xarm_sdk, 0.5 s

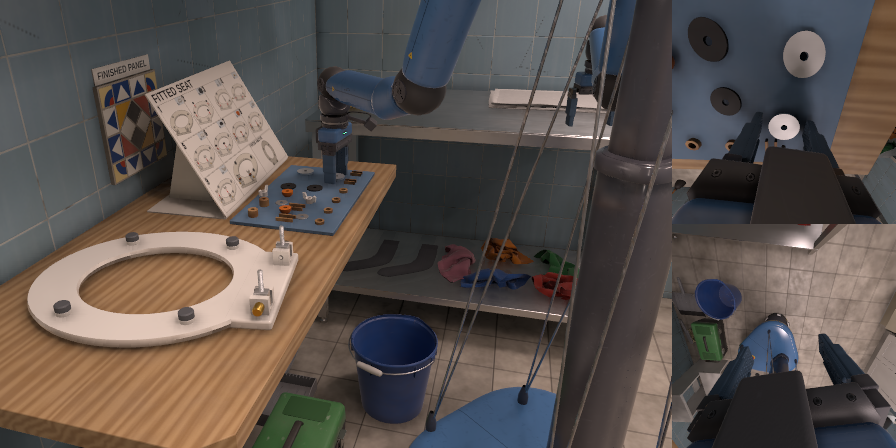R 270 -442 112, 0 0 -100, -57 -82 0, 94. L 534 182 23, 0 0 -100, 51 -86 0, 58. Base. Camera -577 928 509, 75 -50 -42, -56 -83 -2
right.set_servo_cartesian([269.9, -442.5, 111.8, 180.0, -0.1, -34.6])
right.set_gripper_position(850)
left.set_servo_cartesian([533.9, 182.2, 22.8, -179.9, 0.1, 30.7])
left.set_gripper_position(527)
base.move(0.0, 0.0, 0.0)

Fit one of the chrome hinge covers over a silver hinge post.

right.set_servo_cartesian([270.1, -442.4, 111.8, 179.9, -0.1, -34.6])
left.set_servo_cartesian([533.4, 182.4, 26.0, -180.0, 0.1, 30.7])
left.set_gripper_position(275)
base.move(-0.1, 0.1, 0.0)
